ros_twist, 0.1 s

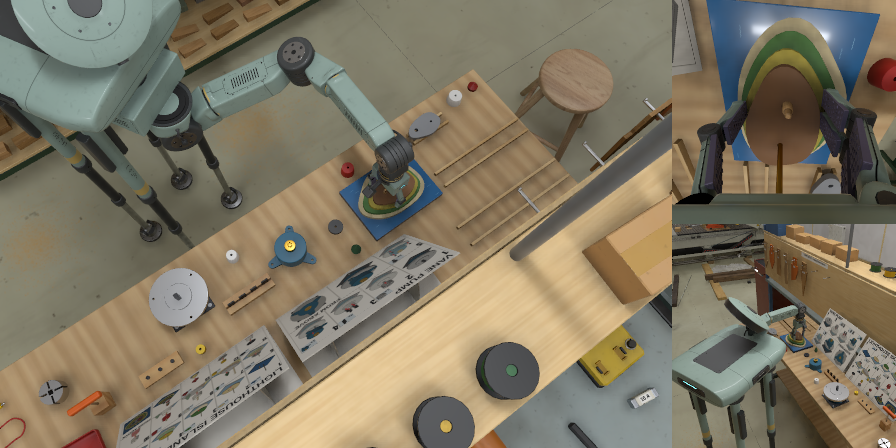R 796 91 76, 2 6 -100, -90 43 1, 78. Base. Camera 880 -466 1412, -12 29 -95, 91 41 1

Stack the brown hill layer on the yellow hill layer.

twist: {linear: {x: 0.000, y: 0.001, z: -0.004}, angular: {x: -0.08, y: -0.03, z: -0.01}}
gripper: {position: 0.067}
cmd_vel: {linear: {x: 0.000, y: 0.000}, angular: {z: 0.00}}
